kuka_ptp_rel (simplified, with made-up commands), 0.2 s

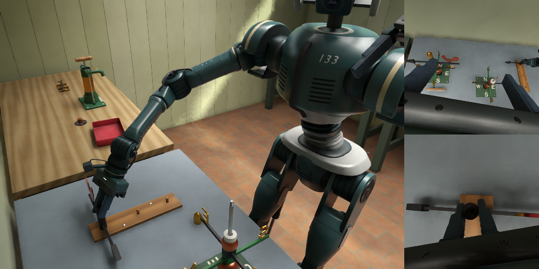R joints 63 35 -84 60 -119 39 25, 660 -261 80, 54 9 -84, 17 -98 0, 22. L joints 32 110 18 124 -68 73 27, 363 316 603, 76 -16 -63, -23 -97 -4, 110. Torso joints 444. Base. Camera 830 498 761, -51 -70 -50, -81 59 0

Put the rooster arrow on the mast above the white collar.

R: PTP_REL {A1 0.16, A2 0.18, A3 0.02, A4 0.35, A5 -0.03, A6 0.24, A7 0.12}
R: GRIP(10.1)
